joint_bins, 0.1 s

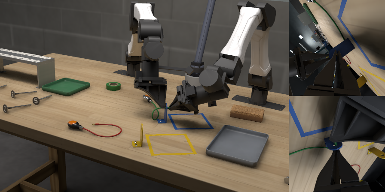R joints 40 48 53 58 91 87, 455 90 59, 27 22 -94, 68 64 35, 2. L joints 5 23 116 3 30 3, 437 115 50, 23 -89 -40, 54 46 -71, 4. Camera 1413 616 483, -80 -50 -34, -54 84 4

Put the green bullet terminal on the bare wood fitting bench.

128 129 128 128 128 128 54 128 128 128 128 128 128 0
